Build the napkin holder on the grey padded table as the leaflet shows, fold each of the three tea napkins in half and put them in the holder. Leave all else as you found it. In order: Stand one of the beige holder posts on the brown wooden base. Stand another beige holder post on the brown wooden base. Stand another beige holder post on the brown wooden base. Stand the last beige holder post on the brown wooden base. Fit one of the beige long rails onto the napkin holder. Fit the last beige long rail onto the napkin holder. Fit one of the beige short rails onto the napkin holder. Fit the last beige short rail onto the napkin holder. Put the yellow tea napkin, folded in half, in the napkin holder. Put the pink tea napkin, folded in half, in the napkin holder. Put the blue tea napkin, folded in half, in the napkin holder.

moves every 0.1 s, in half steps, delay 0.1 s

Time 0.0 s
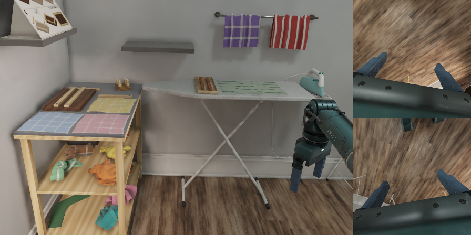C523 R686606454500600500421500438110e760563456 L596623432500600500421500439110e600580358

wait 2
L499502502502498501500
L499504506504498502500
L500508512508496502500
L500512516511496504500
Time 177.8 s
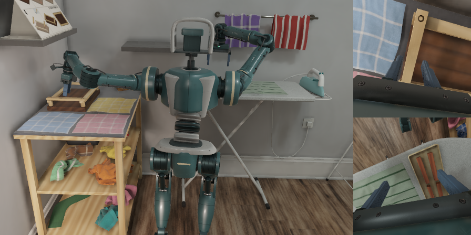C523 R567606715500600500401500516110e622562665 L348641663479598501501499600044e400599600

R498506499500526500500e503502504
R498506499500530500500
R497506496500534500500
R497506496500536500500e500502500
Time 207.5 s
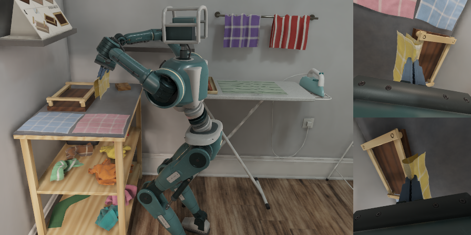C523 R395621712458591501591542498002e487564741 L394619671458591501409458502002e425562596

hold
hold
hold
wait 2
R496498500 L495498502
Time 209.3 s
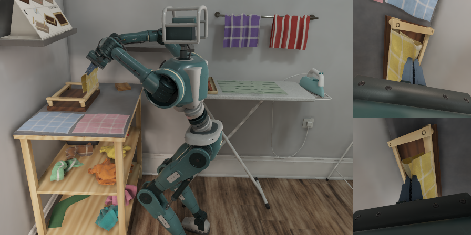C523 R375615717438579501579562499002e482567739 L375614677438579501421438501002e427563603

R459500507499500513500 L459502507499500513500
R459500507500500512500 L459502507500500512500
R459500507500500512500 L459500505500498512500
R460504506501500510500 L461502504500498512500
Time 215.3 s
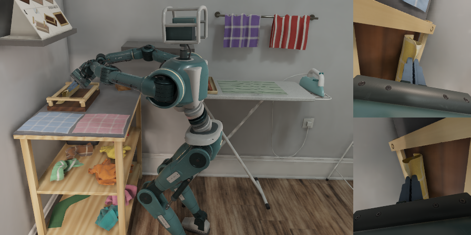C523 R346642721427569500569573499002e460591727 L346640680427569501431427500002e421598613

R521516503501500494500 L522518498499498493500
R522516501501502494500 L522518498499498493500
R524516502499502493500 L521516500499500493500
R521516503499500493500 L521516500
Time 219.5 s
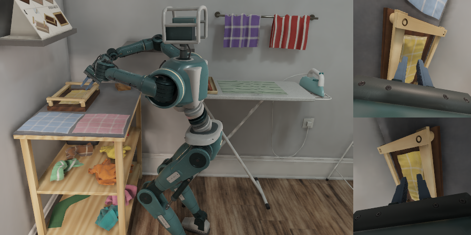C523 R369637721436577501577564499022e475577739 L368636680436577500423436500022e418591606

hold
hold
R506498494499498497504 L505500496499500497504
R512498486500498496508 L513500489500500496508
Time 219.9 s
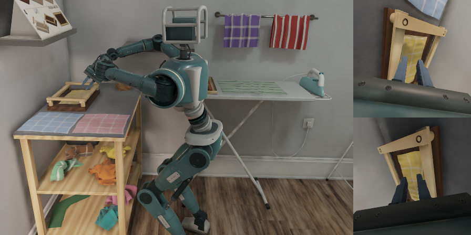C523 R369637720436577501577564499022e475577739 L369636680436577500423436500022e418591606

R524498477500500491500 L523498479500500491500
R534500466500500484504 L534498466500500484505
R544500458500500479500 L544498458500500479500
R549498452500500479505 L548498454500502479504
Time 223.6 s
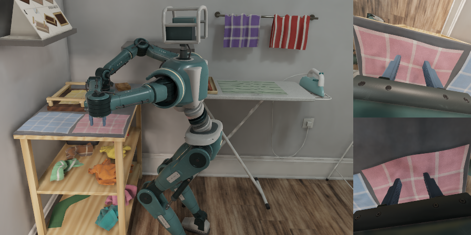C523 R407659638499600499600501499051e451577693 L407658597499600500400499501051e429604525

R502516501 L503516499
R502516501 L503516499
R503516499 L501516498
R503516499 L500516500
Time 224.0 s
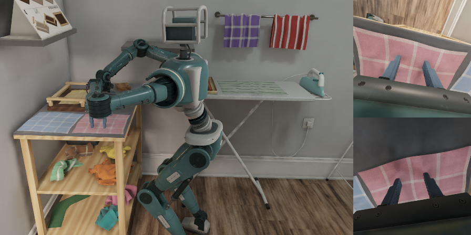C523 R407662638500600499600500499051e450578693 L407661597499600500400499501051e429605525

R502516501 L502514501
R500516500 L502514501
R500514500 L502512501
R500514500 L500510500
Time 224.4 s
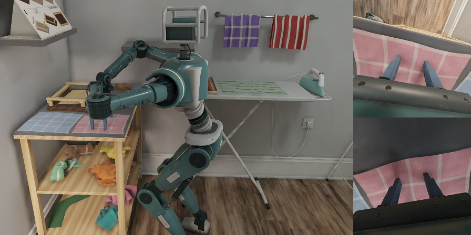C523 R408665638500600499600500499051e450580693 L408664597499600500400499501051e429606525

R500512500
R500508500
L500508500
R500506500 L500506500500500500500
hold
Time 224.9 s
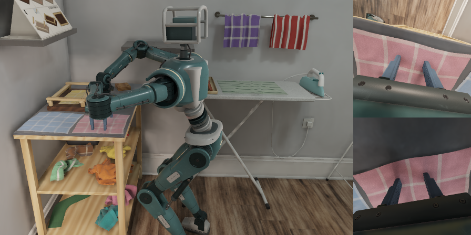C523 R408665638500600499600500499051e450580693 L408664597500600500400500501051e429606525

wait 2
R500506500500500500494 L500504500500500500495
hold
R500506500 L500506500
hold
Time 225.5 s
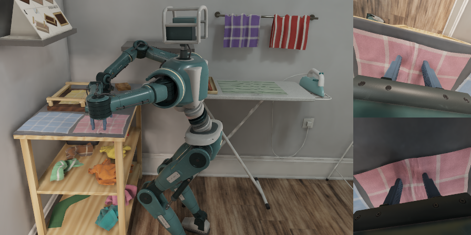C523 R408665638500600499600500499045e450580693 L408664597500600500400500501046e429606525

R500506500500500500496 L498506499500500500495
hold
hold
hold
R500506500500500500496 L498506499500500500496
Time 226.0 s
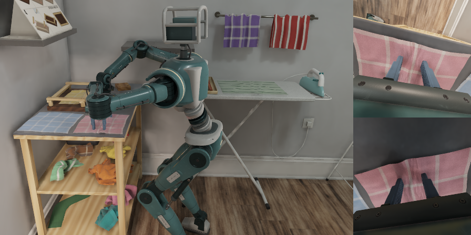C523 R408665638500600499600500499041e450580693 L408664597500600500400500501042e429606525

hold
hold
hold
R497506501500500500495 L498506499500500500495
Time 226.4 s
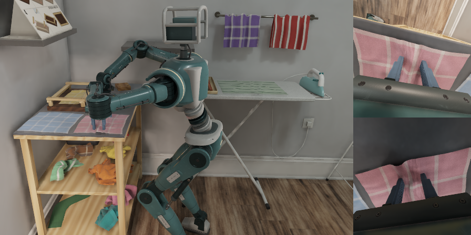C523 R408665638500600499600500499038e450580693 L408664597500600500400500501038e429606525

hold
hold
hold
R500506500500500500495 L500506500500500500495
hold
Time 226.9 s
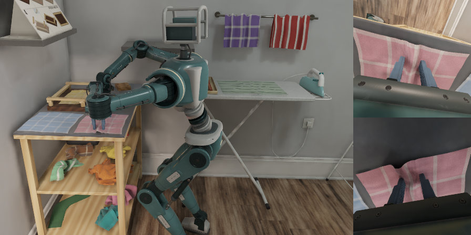C523 R408665638500600499600500499029e450580693 L408664598500600500400500501030e429606525

hold
hold
R500506500500500500496 L498506499500500500496
hold
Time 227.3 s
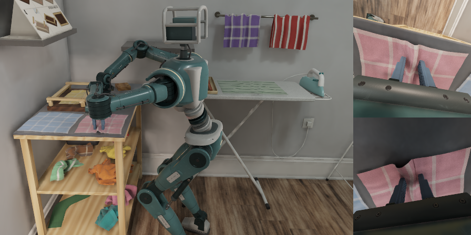C523 R408665638500600499600500499025e450580693 L408664598500600500400500501025e429606525

hold
R497506501
R497506501500500500495 L498506499500500500495
hold
hold
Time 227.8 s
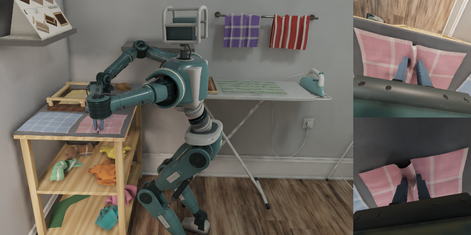C523 R408665638500600499600500499020e450580693 L408664598500600500400500501021e429606525

hold
R500508500500500500495 L499506497500500500495
hold
R500506500
hold
R499506502500500500496 L498508499500500500496
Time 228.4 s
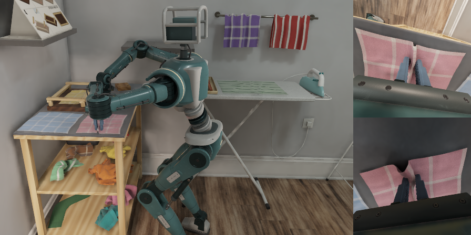C523 R408665638500600499600500499016e450580693 L408664597500600500400500501016e429606525

hold
L498506499
hold
R499506502502500501496 L498506499500500500496
hold
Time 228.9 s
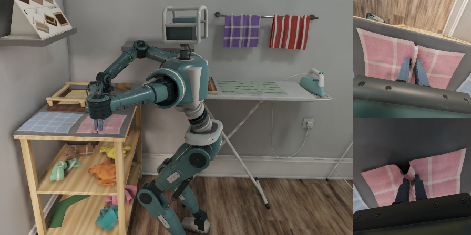C523 R408665638500600499600500499009e450580693 L408664597500600501400500501009e429606525

hold
hold
R497506501500500500497 L498506499498500499497
hold
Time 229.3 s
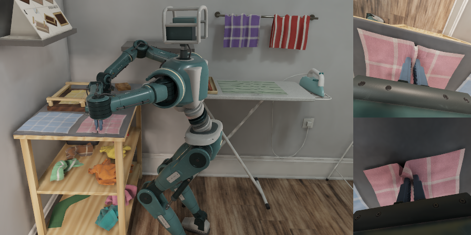C523 R408665638499600500600501499008e450580693 L408664597500600501400500501008e429606525

R499508502500500500505 L501506498500500500505
hold
R502506501501500498495 L500506500500500500495
hold
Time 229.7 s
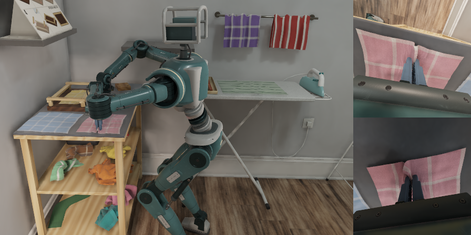C523 R408665638499600499600501499004e450580693 L408664598500600500400500501004e429606525

R499506502
hold
hold
hold
R499508502
hold
R499506502
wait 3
R499504502 L498504499
R499498502 L499500497
R499490502 L499490497
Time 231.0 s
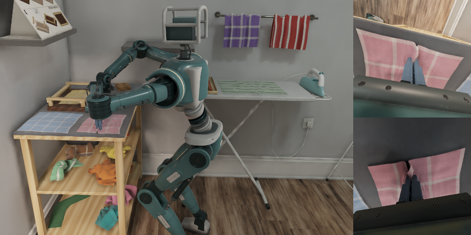C523 R408665638500600500600500500002e450580693 L408664598500600500400500501002e429606525

R499480502 L500480500
R502472501 L500472500
R502470501 L500470500
R500470500 L498470499498498499500
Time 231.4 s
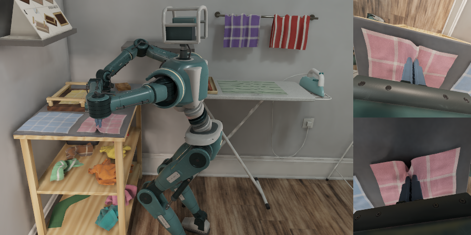C523 R408662638500600500600500500002e451578693 L408660598500600500400500501002e429605525

R499468502 L500470500
R499470502 L500468500
R500470500 L500468500
R500468500 L500470500
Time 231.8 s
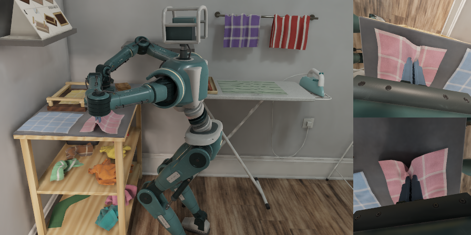C523 R408655638500600500600500499002e452574694 L408653598500600500400500501002e429603525

R500468500 L500470500
R499470502 L500468500
R499468502502500501500 L499468502
R498466504501500503500 L496466503501500503500
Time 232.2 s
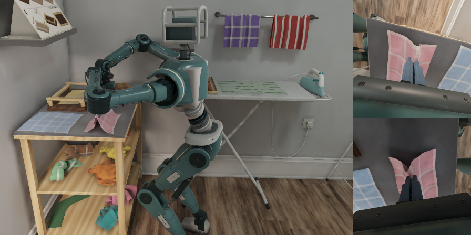C523 R408647638500600500600500499002e453571694 L408646598500600500400500501002e428601526

R497466505 L495466504
R499466506501500503500 L497466505501500503500
R497466505501500503500 L497466505498500504500
R497466505500500504500 L497466505498500504500
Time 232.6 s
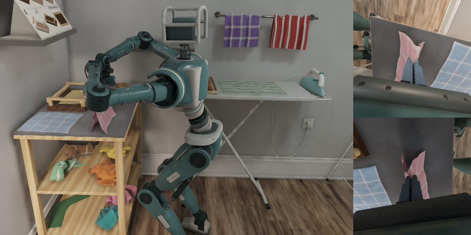C523 R407640639498600500600502499002e455567695 L407638599498600500400498501002e428598527

R496466507 L496466507500500504500e496480507
R496468511500500504500 L493468512500500504500
R493470517500500504500 L492468518500500504500
R490474526501500507500 L490472526501500507500
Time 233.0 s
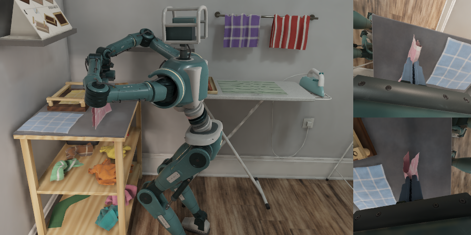C523 R406632641494600500600506499002e457564697 L406631601495600500400495501002e426594529

R489474533500500509500 L489476533500500509500
R488476539500500509500 L487478541500500509500
R487480545500500509500 L487480545501500510500
R485480549501500510500 L486480547500500512500
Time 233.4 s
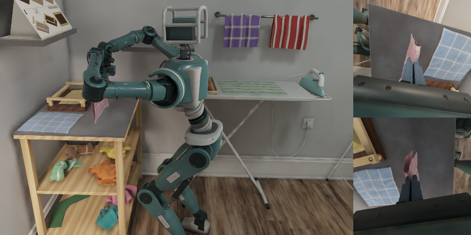C523 R404627648488599500599512499002e461561702 L404625608489599500401489501002e422591536

R486480547500500512500 L486480547500500512500
R486482547500500512500 L486482547499500511500
R485486549500500512500 L485486549500500512500
R485488551501500510500 L485488551500500512500
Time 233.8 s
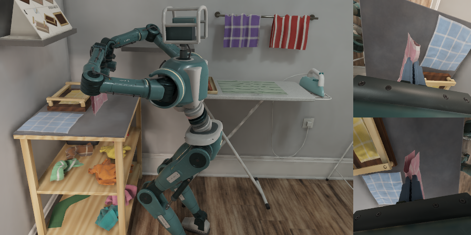C523 R401623658481598500598519499002e465559710 L401622618482598500402482501002e418588545

R486490554500500509500 L486490554501500510500e487482548
R488492555499500511500 L486492554501500510500
R487494557500500512500 L485492556500500512500
R487492557500500512500 L487494557500500512500
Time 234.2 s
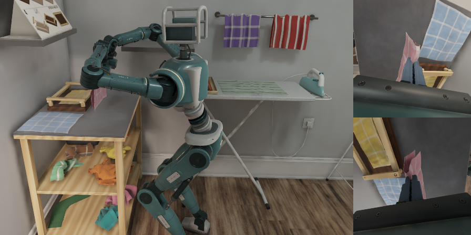C523 R398621669474596500596526499002e470558718 L398619629474597500403474500002e415585556

R487494557500500512500 L487494557500500512500
R487494557500502512500 L487494557500500512500
R487494557501502510500 L487494557499500511500
R487492557501500510500 L487494557499500511500
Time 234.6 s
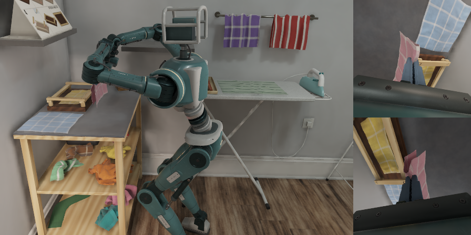C523 R395619683464593501593536499002e475559726 L395618643465594500406465500002e413583568

R487494557499500511500 L487492557500500512500
R487494557499500511500 L485492556500500512500
R486494554500500512500e522506526 L486494554500500512500e507486550
R484494550500500512500e520504522 L484496550500500512500
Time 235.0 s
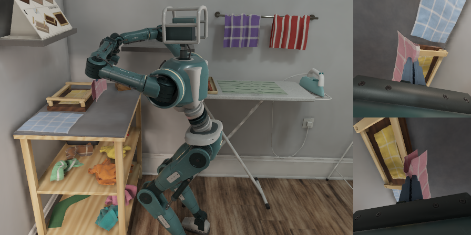C523 R393618696457590500590543499002e480562734 L392616656458591500409458500002e414581580

R482494549500500512500 L483494548500500512500
R479496546501500510500 L480496544501502510500
R480496541500500509500 L478496540501502510500
R478494540499500511500 L478496540500500512500
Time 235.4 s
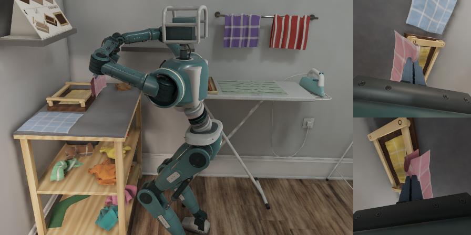C523 R389617705451587501587549499002e484563738 L389616665452587500413452500002e416579590

R480496541500500512500 L480496541499500511500
R480498537501500510500 L481496535500500509500
R484498530501500507500 L482496529501500507500
R488496521500502504500 L487498520501500507500
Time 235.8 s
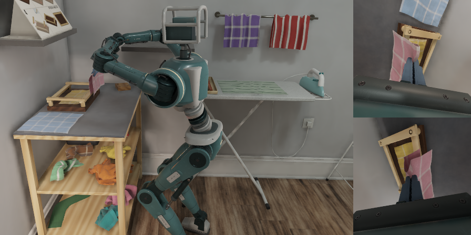C523 R385616714444583500583556500002e485566741 L384615674445583500417445500002e418579598

R492498514500502504500 L493500512
R497500505 L497500505
hold
hold
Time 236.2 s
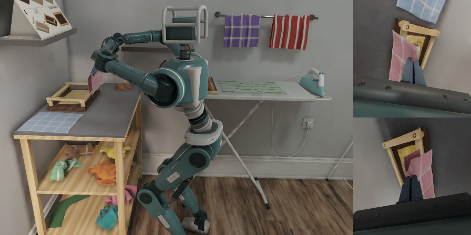C523 R383616717442582501582558499002e486567742 L383614677443582500418443500002e419579602

hold
hold
hold
hold
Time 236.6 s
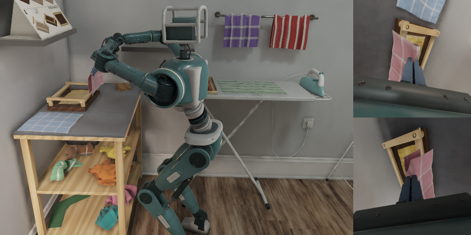C523 R383616717442582501582558499002e486567742 L383614677443582500418443500002e419579602

hold
hold
hold
L501500498
hold
